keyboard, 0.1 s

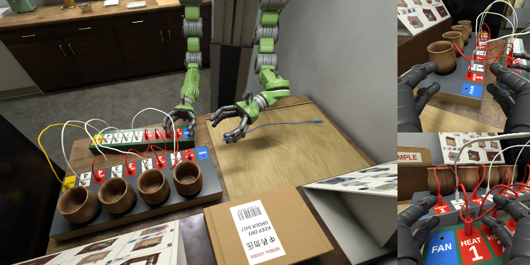R -109 581 533, -16 1 -99, -99 -1 16, 81, tips 19 -46 147, 18 51 147, -18 37 147, -18 -48 147. L 59 502 458, -84 29 -46, -46 6 88, 76, tips 18 46 147, 18 -46 147, -18 -46 147, -18 46 147. Base. Camera 1544, -3 75 66, 100 4 0

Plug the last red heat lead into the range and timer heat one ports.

R> d2 r6 w17 i1 z13 middle 0 2 -1 L> a1 r15 w1 e1 l2 B 0 0 -0.1
